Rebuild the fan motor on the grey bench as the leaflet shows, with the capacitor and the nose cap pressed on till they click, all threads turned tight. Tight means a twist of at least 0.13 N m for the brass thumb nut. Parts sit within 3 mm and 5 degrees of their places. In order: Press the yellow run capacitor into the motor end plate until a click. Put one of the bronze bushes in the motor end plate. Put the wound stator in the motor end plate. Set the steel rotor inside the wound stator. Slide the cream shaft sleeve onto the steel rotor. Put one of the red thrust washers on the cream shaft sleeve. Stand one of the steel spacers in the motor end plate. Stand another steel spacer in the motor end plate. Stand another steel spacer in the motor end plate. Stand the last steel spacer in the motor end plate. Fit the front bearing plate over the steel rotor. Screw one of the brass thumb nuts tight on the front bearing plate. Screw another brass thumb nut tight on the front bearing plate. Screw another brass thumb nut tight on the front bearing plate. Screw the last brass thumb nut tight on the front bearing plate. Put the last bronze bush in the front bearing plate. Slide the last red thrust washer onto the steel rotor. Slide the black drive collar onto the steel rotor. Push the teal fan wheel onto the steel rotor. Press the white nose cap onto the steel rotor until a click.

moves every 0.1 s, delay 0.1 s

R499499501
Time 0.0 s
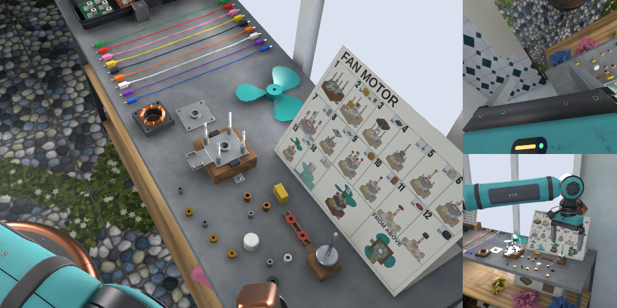C554 R477652272500600500477500597110

R499499502
R500500504500501500500
R503504513500504500500
R508509524500508500460
R514516538500513500460
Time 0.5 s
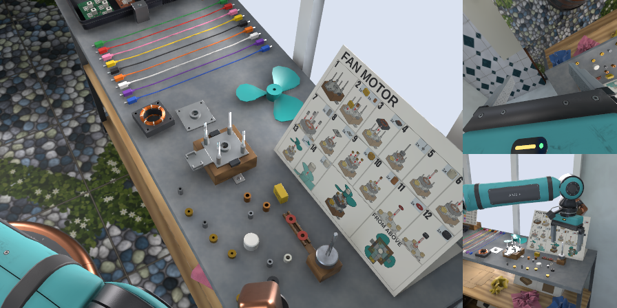C554 R477652273500600500478500598110

R519521550500517499460
R522525559500520499462
R524527564500521499500
R525528565500521500500
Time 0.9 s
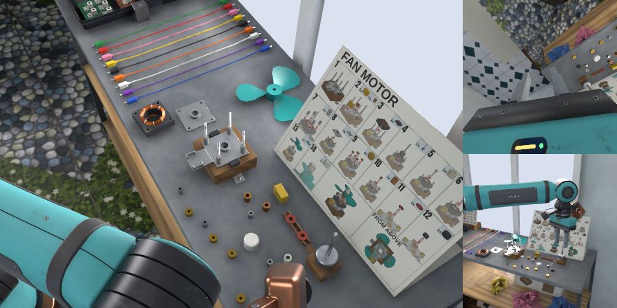C554 R484660289500600500498500600032

R525528565500521500500
R525528565500522500500
R525528565501522499500
R525528565501522499500
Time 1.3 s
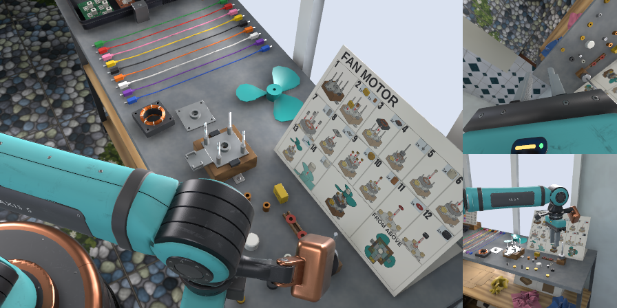C554 R492668307499600499519501598032

R525528565501522499500
R525528566500522499500
R525528566500522499500
R525529566500522499500
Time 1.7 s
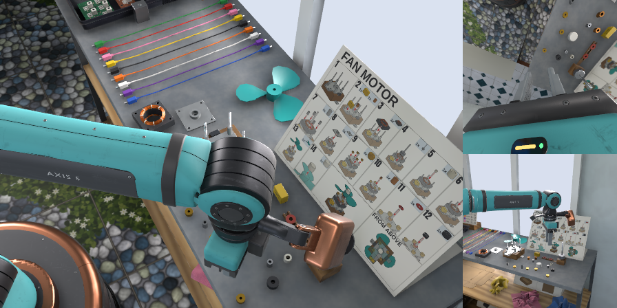C554 R501679331500600499546501589032

R525529565501522500500
R525528565501522500500
R525528565501521500500
R526528565500521499500
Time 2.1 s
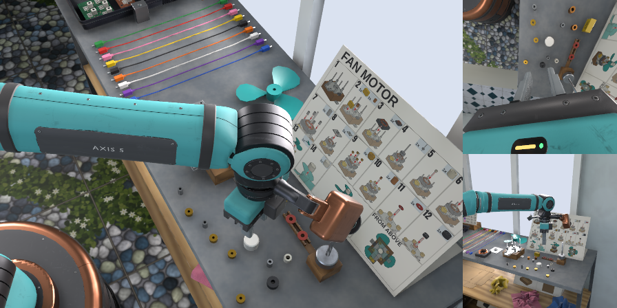C554 R508687349500600500564501577032

R526528565500521499500
R525530563500521499500
R523532560501520500500
R520539552501518500500
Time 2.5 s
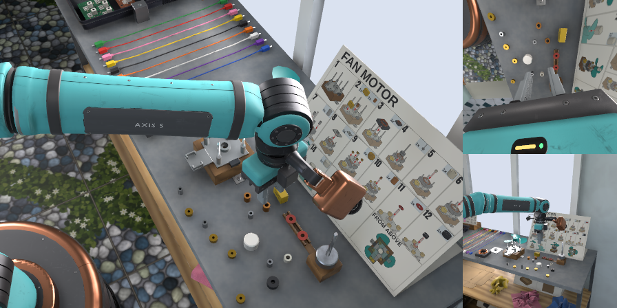C554 R517697370500600499580500560032

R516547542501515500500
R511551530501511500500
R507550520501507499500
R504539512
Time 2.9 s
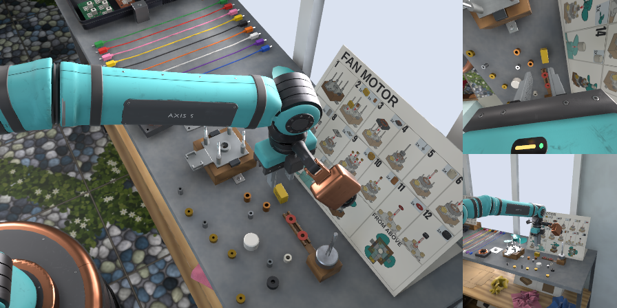C554 R523712385500600499590501544032

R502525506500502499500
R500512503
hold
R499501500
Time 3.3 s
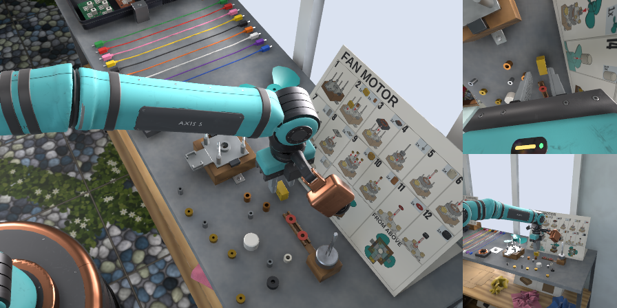C554 R524722388500600500591500541032

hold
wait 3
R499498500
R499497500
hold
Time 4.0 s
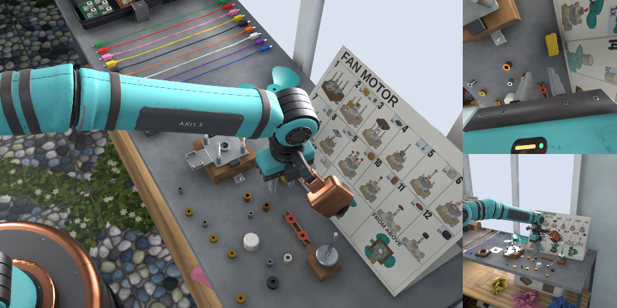C554 R524723389500600500591500540032

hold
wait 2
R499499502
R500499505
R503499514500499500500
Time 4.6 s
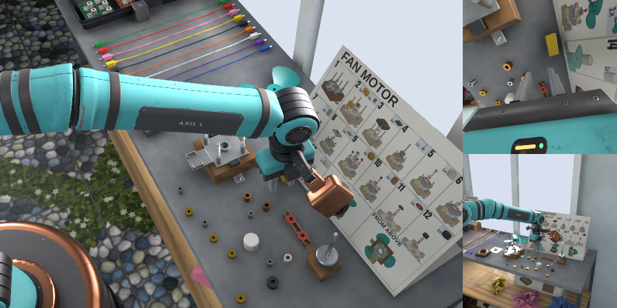C554 R524722389500600500591500540032

R505499524
R507500531500498500500
R507500533
R506499526
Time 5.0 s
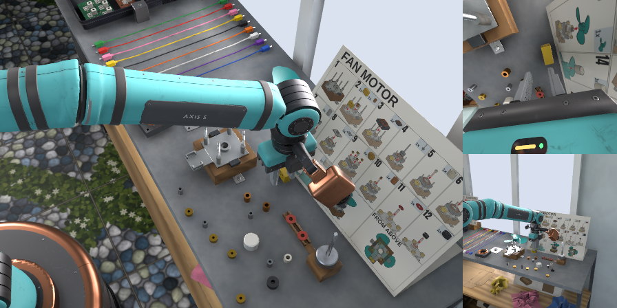C554 R526722395500600500591500541032

R503499517500499500500
hold
hold
hold
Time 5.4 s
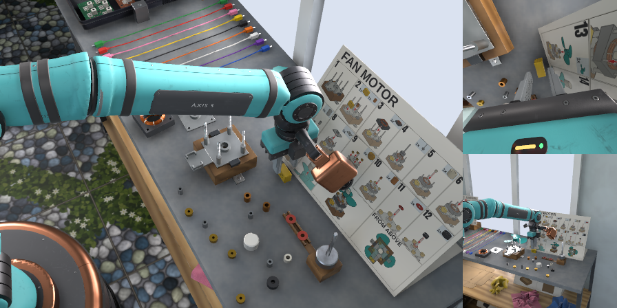C554 R528723402500600499590500543032

hold
R500500500
R500501501
R500506502
R500512502
R499517501
